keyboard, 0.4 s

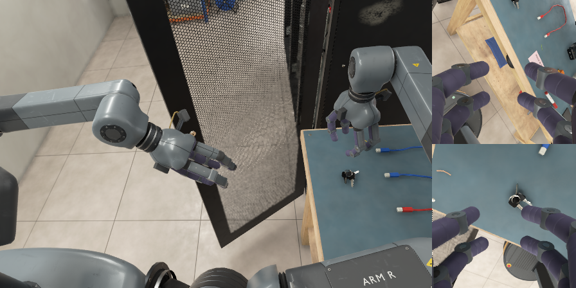R 279 701 561, 1 100 2, 39 1 -92, 51, tips 22 -39 176, 22 31 175, -22 31 175, -22 -31 175. L -88 578 405, 63 77 0, 66 -54 -52, 43, tips 22 34 176, 22 -28 176, -22 -28 176, -22 28 176. Camera 854, -12 75 65, 99 16 0

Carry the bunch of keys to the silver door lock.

R> d14 f32 s4 q29 l1 z3 thumb 0 -6 2 index 0 17 5 middle 0 17 5 ring 0 -17 5 L> d50 f29 s18 i3 e7 l10 x26 thumb 0 -5 -1 index 0 6 -1 middle 0 6 -1 ring 0 -6 -1
